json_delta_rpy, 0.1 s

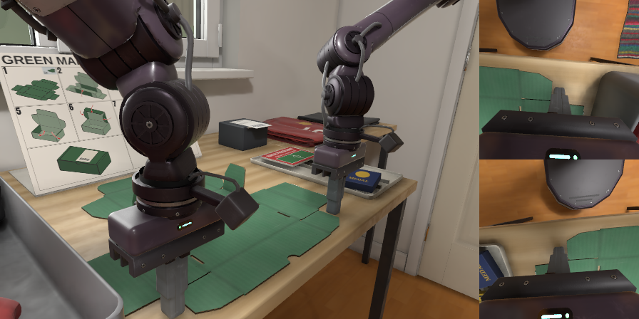R 330 -189 12, 0 -1 -100, 1 100 -1, 0. L 332 177 12, 0 0 -100, 0 100 0, 0. Base. Camera 78 354 276, 64 -70 -30, -73 -68 4

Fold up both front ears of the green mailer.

{"right": {"position": {"x": -0.5, "y": 3.6, "z": 0.1}}, "left": {"position": {"x": 0.6, "y": -2.9, "z": -0.2}}}
